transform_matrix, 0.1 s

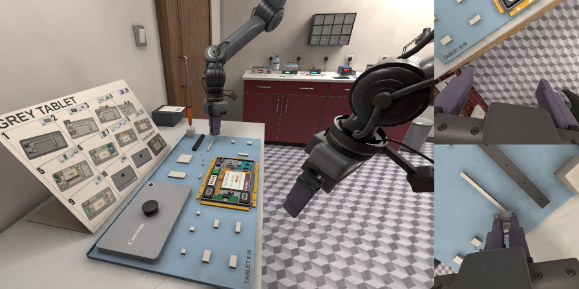R 327 -249 56, 2 8 -100, 71 -70 -5, 12. L 110 214 138, 18 -21 -96, -77 -64 0, 94. Base. Camera 254 511 395, 7 -88 -47, -100 -8 -1
right matrix: 0.703 0.711 0.015 0.327 0.708 -0.702 0.082 -0.249 0.069 -0.046 -0.997 0.056; gripper: 0.012
left matrix: 0.613 -0.770 0.177 0.110 -0.740 -0.638 -0.215 0.214 0.278 0.001 -0.961 0.138; gripper: 0.094
base: 0.000 0.000 0.000

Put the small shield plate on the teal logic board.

right matrix: 0.426 0.905 0.007 0.316 0.902 -0.425 0.076 -0.232 0.072 -0.027 -0.997 0.059; gripper: 0.009
left matrix: 0.613 -0.770 0.177 0.110 -0.740 -0.638 -0.215 0.213 0.278 0.001 -0.961 0.138
